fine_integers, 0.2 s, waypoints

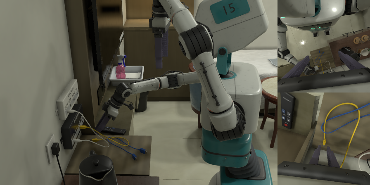R 662 -110 63, 54 20 -82, -35 94 0, 27. L 304 29 509, 0 0 -100, 0 100 0, 128. Base. Camera 108 1191 909, 22 -88 -42, -97 -23 -4
66229,-10994,6316,-4485,25003,1372,2664,30358,2874,50864,19,-31416,21,12800,0,0,0

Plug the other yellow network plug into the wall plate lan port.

66706,-10749,4215,-4230,25028,1414,2664,30386,2891,50851,19,-31412,23,12800,0,-1,0
